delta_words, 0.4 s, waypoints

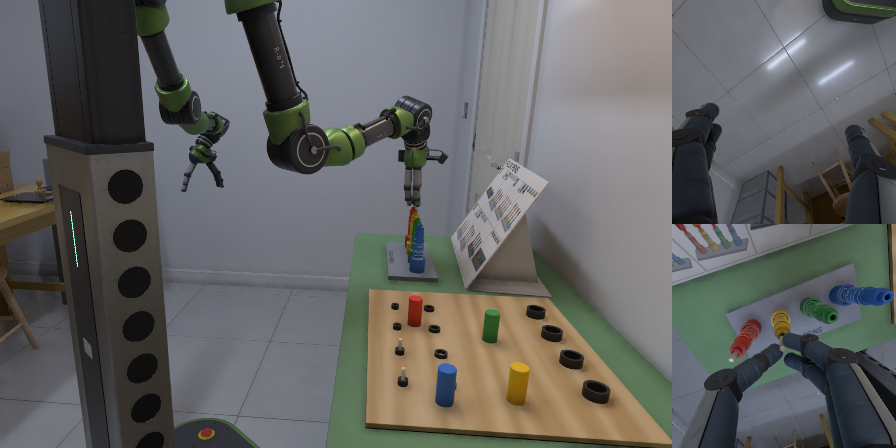R 217 265 1247, 2 100 -7, -34 -6 -94, 0, tips 0 -10 145, 12 7 147, -12 7 146. L -491 335 1744, 0 100 0, -70 0 -71, 126, tips 0 75 145, 12 -74 147, -12 -74 147. Base. Camera 433, 1 26 97, 100 -2 0

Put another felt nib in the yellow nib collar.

R down 8 near 2 tipaway 2 tipleft 1 open 1t500501499i500498499m500500500 L right 0 tipaway 0 B500500500
